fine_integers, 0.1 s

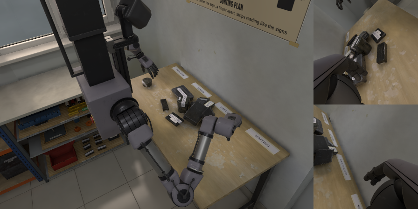R 501 -304 223, 31 3 -95, 73 64 25, 96, tips 15 -9 124, 26 102 126, 5 103 125, -11 40 66, -27 38 60. L 422 478 157, 17 4 -98, -26 97 0, 96, tips 15 10 124, 26 -103 125, 5 -103 125, -16 -103 122, -39 -100 104. Base. Camera -110 -826 1075, 30 69 -66, 88 -47 -9
50075,-30384,22286,12152,25915,2252,9600,1513,-909,12395,2553,10168,12554,500,10307,12528,-1129,4000,6625,-2702,3756,6010,42202,47811,15656,-3872,29404,299,9600,1526,985,12356,2567,-10296,12494,500,-10320,12508,-1581,-10296,12184,-3933,-10023,10419,0,0,0

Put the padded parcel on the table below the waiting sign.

51035,-27331,21482,10527,26696,2141,7866,1513,91,12395,2453,9168,12554,500,9207,12528,-1125,3990,6597,-2681,3783,6005,42228,47880,15675,-3902,29405,296,9600,1516,965,12362,2561,-10345,12443,500,-10337,12506,-1607,-10280,12178,-3978,-10019,10451,1,5,0
